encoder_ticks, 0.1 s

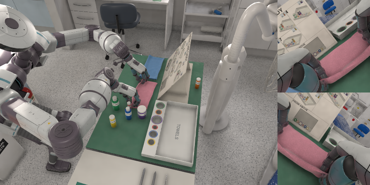R joints 129 35 -99 120 47 -88 99, 715 -30 22, 6 -1 -100, 98 -18 6, 9, tips 22 54 153, 30 83 155, 6 84 154. L joints 98 53 -62 115 52 -69 39, 766 167 23, 7 -1 -100, -94 34 -7, 3, tips 23 -57 152, 30 -80 154, 5 -80 154. Torso joints 280. Base. Camera 838 -870 999, -6 69 -73, 100 4 -4
3511,2449,917,3415,2588,1052,3177,9,22,54,153,30,83,155,6,84,154,3168,2651,1341,3361,2634,1262,2497,3,23,-57,152,30,-80,154,5,-80,154,280,0,0,2048

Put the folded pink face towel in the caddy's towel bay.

3511,2449,917,3413,2594,1053,3174,0,23,66,148,30,72,153,6,79,153,3169,2651,1339,3359,2639,1258,2494,0,23,-68,148,30,-69,152,6,-75,153,280,0,0,2048
